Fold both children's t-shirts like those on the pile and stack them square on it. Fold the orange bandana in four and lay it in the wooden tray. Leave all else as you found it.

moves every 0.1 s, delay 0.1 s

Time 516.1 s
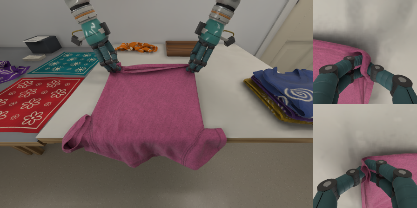C545 R534550347469595497500497400000t500495643i512507645m488508645e582475284 L466549346531595497502503600000t500505643i512493646m488493645e416470286 E500545

B548501499
B543500500
B529500500
B511500500
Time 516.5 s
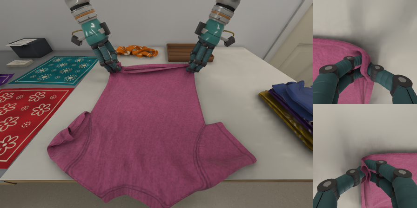C545 R534551346469595496500496400000t500495643i512507645m488508645e582474282 L466550346531595496503504600000t500505643i512494646m488493645e417470283 E500545

hold
hold
hold
hold
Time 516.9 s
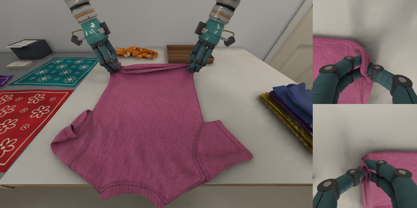C545 R534550347469595497500497400000t500495643i512507645m488508645e582475284 L466549346531595496503503600000t500505643i512494646m488493645e417470285 E500545

hold
hold
hold
L500500500
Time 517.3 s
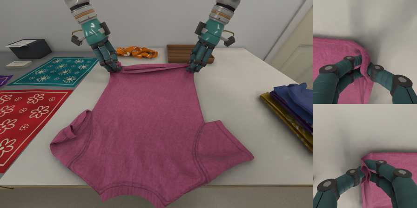C545 R534550347469595497500497400000t500495643i512507645m488508645e582475283 L466550346531595496503503600000t500505643i512494646m488493645e417470285 E500545

hold
L500500500
hold
R500499500
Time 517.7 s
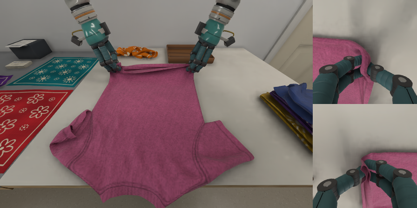C545 R534551346469595497500497400000t500495643i512507645m488508645e582475283 L466550346531595496503503600000t500505643i512494646m488493645e417470284 E500545

hold
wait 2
L500499500
R499497503501500499500 L499497501501500501500
R498494507503500498500 L497495502502500502500
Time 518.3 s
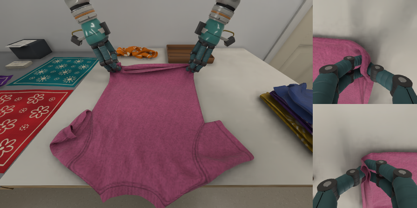C545 R534550347469595497500497400000t500495643i512507645m488508645e582474283 L466550346531595496503503600000t500505643i512494646m488493645e416470284 E500545

R497496508503501498500 L496497502502499502500
R497501508503501498500 L496501502501499502500
R496503508503500497500 L496503502501500503500
R496503509503500497500 L497503502502500503500
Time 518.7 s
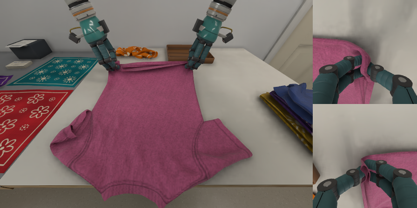C545 R533550350472596501499501400000t500495643i512507645m488508645e578474284 L464549347527596499502501600000t500505643i512494646m488493645e416468284 E500545

R497503508503501497500 L497503502502499504500
R496505506503501496500 L497504502501499504500
R497505506503501496500 L498504502500500504500
R497505506503500496500 L498505502500500504500
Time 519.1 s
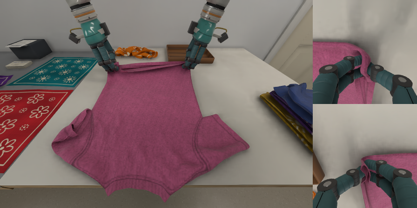C545 R532551353477597505498505400000t500495643i512507645m488508645e575474285 L463550348523597501501499600000t500505643i512494646m488493645e417468285 E500545

R497505505502500496500 L498504502500500504500
R498504503502501497500 L498503501500500503500
R498504502502501498500 L499503501500500502500
R499504502501500498500 L500503501500500502500
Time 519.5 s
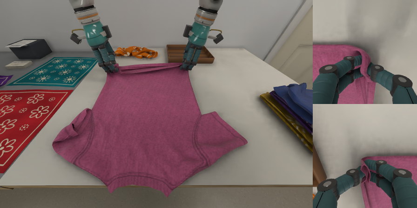C545 R531553355482598509498508400000t500495643i512507645m488508645e571474285 L462552348517598501501499600000t500505643i512494646m488493645e420468285 E500545

hold
L500501500
hold
hold
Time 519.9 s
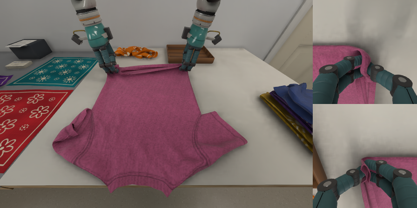C545 R530554356484598510498509400000t500495643i512507645m488508645e570475286 L462553349516599501501499600000t500505643i512494646m488493645e421469286 E500545

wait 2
L500501499
L500502498
L499502498
hold
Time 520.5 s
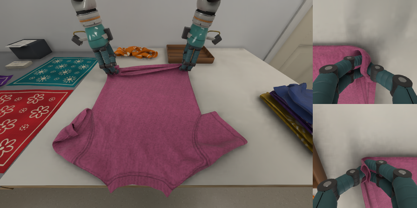C545 R530554356484598510498509400000t500495643i512507645m488508645e570475286 L462554348516599501501499600000t500505643i512494646m488493645e420469286 E500545

hold
hold
R500501500500500499500m500491496 L501501500500500501500
R500502500500500498500t500505498i500495498m500495498 L501502500500500502500t500494497i500507497m500505498
R500502500500500498500t500496501i500502500m500501500 L500502500t500503500i500498499m500498500
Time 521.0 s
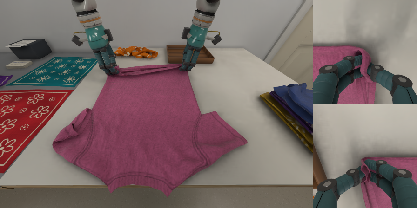C545 R530555356486598510498509400000t500495643i512507645m488508645e569475286 L462554348514599501501499600000t500506643i512494646m488493645e421469286 E500545

R500502500500500498500t500490502i500507501m500506501 L500502501499500502500t500508502i500494501m500494502
Rt500486503i500511502m500510501 L500502501t500513502i500488501m500489502
R499502500500500498500t500490502i500507501m500507501 L501502501500500502500t500509502i500492501m500492502
Rt500491501i500508501m500509501 Lt500510501i500491501m500491501
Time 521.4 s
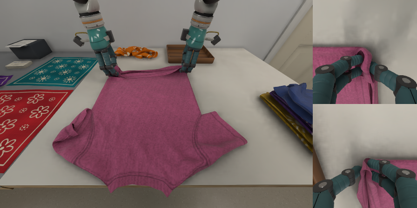C545 R531555356488599509498509400012t500485645i512514646m488514646e568475286 L462555348512599500501500600011t500515645i512486646m488487647e423470286 E500545

R499501500500500498500t500496500i500504500m500504500 L500500501500500501500t500504500i500496500m500496500
R501501501502501498500t500496500i500505500m500504500 L500500502502500502500t500504500i500496500m500495500
R500502502504501499500 L501501503504500502500
R501501505505500499500i500502500 L500501506505500501500i500498500
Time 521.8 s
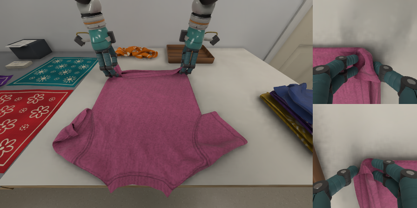C545 R530556356491599512498512401025t500478645i512520646m488520647e568475286 L462556349509600503501497600024t500521646i512480647m488480647e423469286 E500545

R500501507506500499500 L499500510505500501500
R500501509506500499500 L498500513506500501500
R501500511506500499500 L498500514506500501500
R501500512507501499500 L499500514506500501500
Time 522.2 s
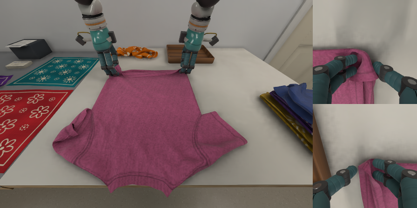C545 R531556360492598520498520402026t500478645i512521646m488521647e568475286 L462556354508599511501489599026t500522646i512479647m488479647e424469286 E500545

R501501511507501499500 L499500514506500502500
R501501509506500499500 L499501513506500502500
R501501507506500498500 L500500511506500501500
R500499505505500499500 L499499508505501501500
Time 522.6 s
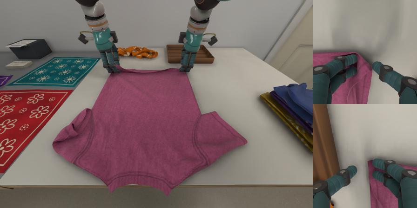C545 R531557365494595530498529404026t500478645i512521646m488521647e568475286 L461556360506598519501481598026t500522646i512479647m488479647e426470287 E500545

R500497502504500500500 L499497506504503501500
R501491501 L500492504503506502500
R501484500501500499500 L501485503501508502500
R499478499 L500479502500509502500
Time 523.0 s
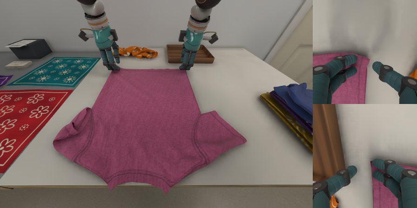C545 R531554366495594534498534406026t500478645i512521646m488521647e570472286 L461553362505597524508475597026t500522646i512479647m488479647e426469287 E500545

R500477498 L499479501500508502500
R500485499 L500486501500505502500
L501496500500502501500
hold
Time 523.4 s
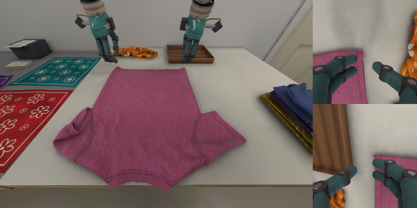C545 R531546365496594535499535406026t500478645i512521646m488521647e572466286 L461546363505597524518476595026t500522646i512479647m488479647e425464287 E500545

R500500500
hold
hold
R497497493499497500500 L500500499499503501500
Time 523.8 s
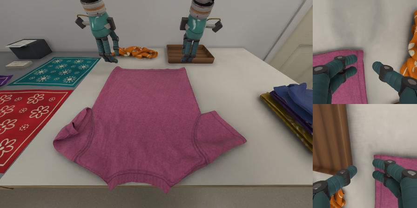C545 R531546365496594535499535406026t500478645i512521646m488521647e572466286 L461546363505597524518475595026t500522646i512479647m488479647e425464287 E500545

R494494487498493499500 L501500498499507501500
R493492484498490498500 L501500497499509501500
R492492483498490498500m500501500 L501500497499510502500
R490492482497489498500 L501500497498510502500
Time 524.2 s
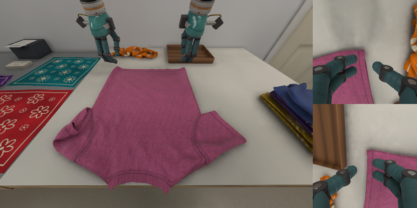C545 R528543359494595531511532406026t500478645i512521646m488521647e576462285 L462546362506597522531477592026t500522646i512479647m488479647e424464287 E500545

R489492480497488497500 L501500497498510502500i500501500m500501500
R488492478497488497500 L501501496498512502500
R486491475497487498500 L502500496498513502500
R484492473496485498500 L502500496498513503500
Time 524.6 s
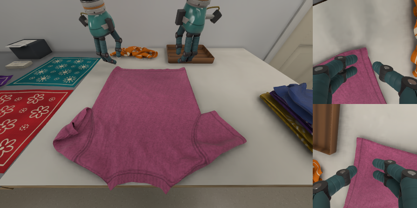C545 R523540350493596527528528408026t500478645i512521646m488521647e577459285 L462546360507598519545481587025t500522646i512480647m488479647e425465287 E500545

R482493471496484497500t500499500i500501500 L502500495498514503500
R479494469496484496500 L502500495498515503500
R478495467496483497500 L502500495497516503500
R476497464496483498500e493491501 L502500495497517503500
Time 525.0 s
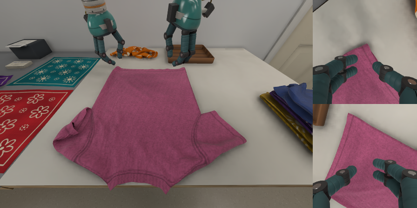C545 R515537337492598519551521416027t500477645i512522646m488521647e577455285 L463546358506599514564485575025t500522646i512480647m488480647e425465287 E500545

R475498463497483498500t500499500i500501500m500501500 L503500495497517503500t500499500
R474500462498483500500 L503499495498517503500
R473501462499483502500 L502499495498517503500
R471502461499484503500 L502500495497516503500
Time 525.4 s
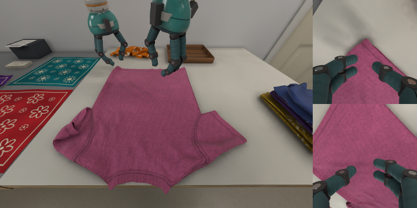C545 R503536320489598513571517432029t500476645i512523647m488522647e574452285 L464546356505599509582491556024t500521646i512480647m488480647e427466287 E500545

R470503461499485503500m500501500 L503500495497516503500
R470503462499485503500 L502500495498516503500
R470504464500486503500 L502500496498515503500i500501500m500501500
R471505466500487502500 L502500496498513503500
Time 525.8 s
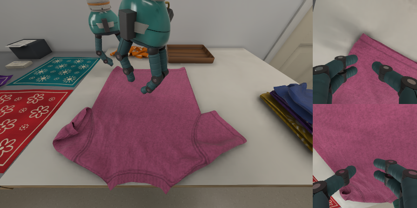C545 R489537303482598509584520450030t500476645i512523647m488523647e569453286 L465546353502600505594496534024t500521646i512480647m488480647e428466287 E500545

R472505468499488502500 L502500496498512502500
R473504470499489502500e478503501 L502500496498512502500
R475505471500489502500t500499500i500501500e478502500 L502500496498511502500
R477506473500490502500 L501500497498510502500
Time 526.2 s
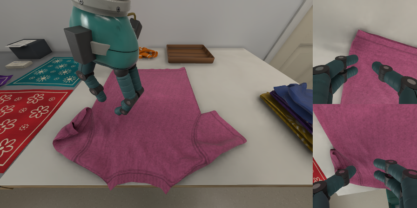C545 R477540289478597505591523466030t500476645i512523647m488523647e560455287 L466546351499600502599500516023t500521646i512481647m488480647e430466288 E500545

R478506475499491502500 L501500497499510502500
R478506476499492502500 L502501497499509502500
R480505479500493501500 L501500498499508502500
R488503487500495501500
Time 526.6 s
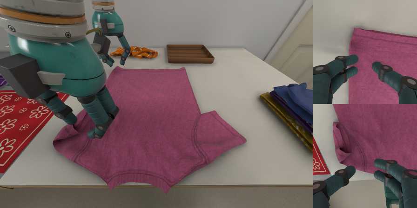C545 R467542278475597501595525479031t500475646i512524647m488523647e551458287 L466546350497600501600503501023t500521646i512481647m488481647e431466288 E500545

hold
R501500500500500500500
hold
hold
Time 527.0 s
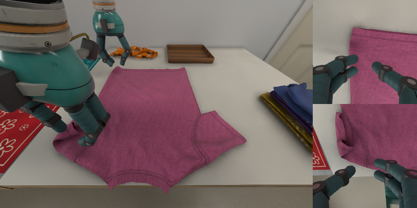C545 R465543276474597501595525482031t500475646i512524647m488523647e548459286 L466546350496600500600504499023t500521646i512481647m488481647e432466288 E500545

B508505500
B520512500
B528517500
L497504504 B527516500
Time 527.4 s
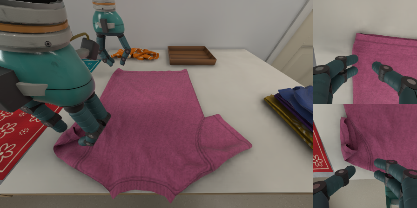C545 R465543276474597501595525482031t500475646i512524647m488523647e548459287 L466546350496600501600504499023t500521646i512481647m488481647e432466288 E500545

B516509500
hold
hold
hold
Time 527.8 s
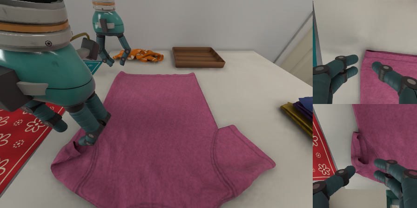C545 R465543276475597501595525482031t500475646i512524647m488523647e548458287 L466546350496600500600504499023t500521646i512481647m488481647e431466288 E500545

hold
hold
hold
hold
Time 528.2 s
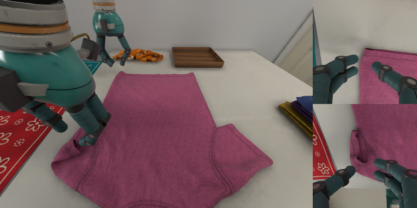C545 R465543276475597501595525482031t500475646i512524647m488523647e548458286 L466546350496600500600504499023t500521646i512481647m488481647e432466287 E500545

hold
hold
R503498499500502498500t500501500i500499500 L500497501
R507497497500503496500m500499500 L501494501501500500500
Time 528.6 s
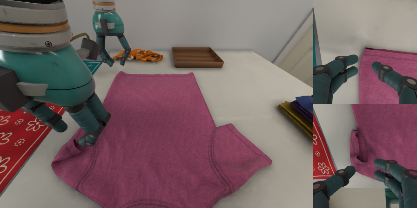C545 R465543276475597501595525481031t500475646i512524647m488523647e548458286 L466546350496600500600504499023t500521646i512481647m488481647e432466288 E500545

R508498496500503495500
R507502496500504494500 L501500499
R506504496499505493500t500501500i500499500 L501502499
R505505497499505493500m500499500
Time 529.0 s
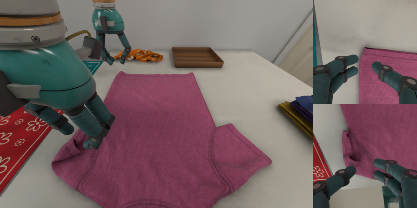C545 R468543274483599502595517475029t500476645i512523647m488522647e546456286 L466545350496600501600504499023t500521646i512481647m488481647e431465288 E500545

R504507497499505492500t500504499i500497499m500497499 L501501499
R504509498499506491500t500502500i500498500m500498500 L501502499
R503512498499506491500t500504499i500497499m500497499 L501502499
R501515499499506491500t500499500i500501500m500501500 L502502499
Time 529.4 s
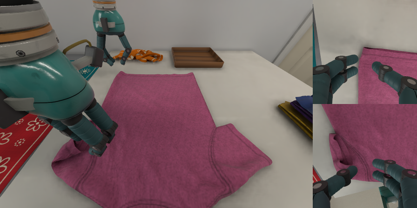C545 R471546273496600501594504467025t500479645i512521646m488520646e541457285 L467546350496600501600504499023t500521646i512481647m488481647e431466288 E500545

R498520501499505494500t500499500i500500501m500501500 L502502499
R495524503499503496500m500501501 L502502499
R485517505 L501502499
R473506506 L501502499
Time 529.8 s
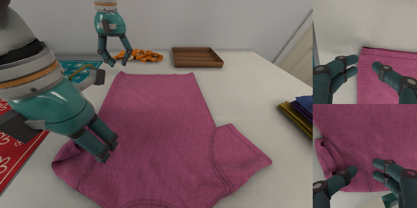C545 R468556274504600499592495461025t500479645i512521647m488521647e532464282 L468546349496600501600504499023t500521646i512481647m488481647e431466288 E500545

R465500506 L501502499
R461500506 L502502499
R462500508 L501502499
R464499509 L501502499
